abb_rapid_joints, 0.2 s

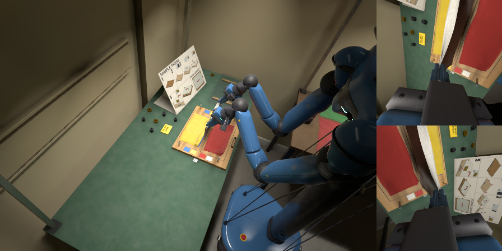R joints 7 8 128 4 -104 -94, 532 -254 186, 53 0 -85, 85 0 53, 3. L joints -39 21 109 -20 -104 -61, 532 -53 183, 52 0 -85, -85 0 -52, 3. Torso joints 681. Base. Camera 398 743 1069, 20 -63 -75, -91 -40 9
T_ROB_R: MoveAbsJ [6.7,8.3,127.9,3.9,-104.3,-94.5], vmax, fine, tool0;
T_ROB_R: g_MoveTo 2.8;
T_ROB_L: MoveAbsJ [-38.7,20.7,109.2,-19.6,-103.6,-60.5], vmax, fine, tool0;
T_ROB_L: g_MoveTo 3.2;
Set_torso [681.4];
Set_base [0.0,0.0,0.0];

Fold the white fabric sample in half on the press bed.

T_ROB_R: MoveAbsJ [6.0,6.2,125.6,3.4,-99.9,-94.2], vmax, fine, tool0;
T_ROB_R: g_MoveTo 6.0;
T_ROB_L: MoveAbsJ [-38.2,18.7,107.8,-19.2,-100.3,-59.8], vmax, fine, tool0;
T_ROB_L: g_MoveTo 0.0;
Set_base [0.0,0.3,0.0];
